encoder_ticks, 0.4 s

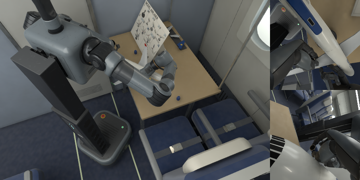R joints -4 69 -26 98 -73 97 14, 283 -266 966, 0 53 -85, -97 22 13, 2, tips 15 40 120, 26 72 125, 6 45 63, -14 43 56. L joints 48 31 -85 106 -119 35 -10, 279 -189 978, -5 -98 -17, 6 -17 98, 0, tips 16 -40 122, 24 -55 125, 6 -55 125, -14 -43 56. Torso joints 814. Base. Camera -321 -660 1939, 44 33 -84, 52 -85 -6
2005,2828,1755,3159,1220,3147,2202,2,15,40,120,26,72,125,6,45,63,-14,43,56,2596,2404,1086,3250,688,2447,1940,0,16,-40,122,24,-55,125,6,-55,125,-14,-43,56,814,0,0,2048

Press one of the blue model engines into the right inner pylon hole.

2002,2831,1757,3164,1218,3143,2199,6,15,37,121,26,75,124,6,45,63,-13,42,57,2597,2407,1086,3254,691,2447,1938,4,16,-38,122,24,-59,124,6,-59,124,-13,-43,56,814,0,0,2048
